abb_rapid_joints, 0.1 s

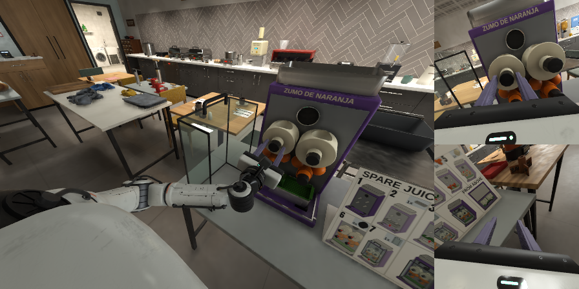R joints -24 26 -14 127 144 70 99, 404 -373 70, 69 -49 -53, -72 -55 -43, 56. L joints 31 36 -55 115 -38 -65 69, 613 181 285, 100 8 0, 8 -98 -15, 52. Torso joints 395. Base. Head 40 36. Camera 137 56 620, 62 52 -59, 64 -77 0
T_ROB_R: MoveAbsJ [-24.1,25.9,-13.8,127.1,144.2,69.5,99.0], vmax, fine, tool0;
T_ROB_R: g_MoveTo 56.4;
T_ROB_L: MoveAbsJ [31.1,35.8,-54.9,115.1,-38.3,-65.2,68.8], vmax, fine, tool0;
T_ROB_L: g_MoveTo 51.6;
Set_torso [395.1];
Set_base [0.0,0.0,0.0];
Set_head [40.0,36.0];

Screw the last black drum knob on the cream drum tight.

T_ROB_R: MoveAbsJ [-24.1,25.9,-13.8,127.0,144.2,69.5,99.1], vmax, fine, tool0;
T_ROB_L: MoveAbsJ [25.0,31.8,-47.4,115.2,-40.0,-61.1,91.9], vmax, fine, tool0;
Set_base [-0.2,0.0,0.0];
